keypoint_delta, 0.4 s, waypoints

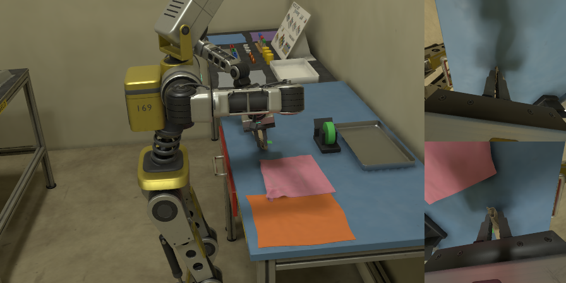R 134 795 1583, 14 98 16, -99 14 0, 14. L 103 790 1753, 15 97 -19, 99 -14 7, 4. Base. Camera 1713, -3 44 90, 100 6 0

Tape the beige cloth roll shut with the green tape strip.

R505495500492500499506498499 L504495501496500500505499500
